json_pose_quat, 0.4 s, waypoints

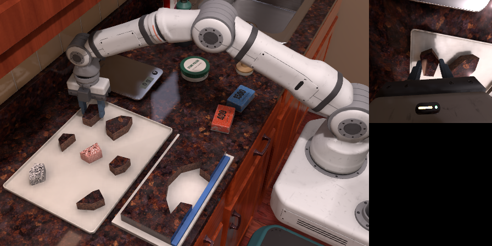R 739 182 35, -1 1 -100, -96 -27 1, 44. Camera 40 919 996, 33 -62 -71, -87 -49 2
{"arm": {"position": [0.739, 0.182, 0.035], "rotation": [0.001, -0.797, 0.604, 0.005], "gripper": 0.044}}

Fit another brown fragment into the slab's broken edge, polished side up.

{"arm": {"position": [0.730, 0.185, 0.079], "rotation": [0.000, -0.819, 0.574, 0.006], "gripper": 0.035}}
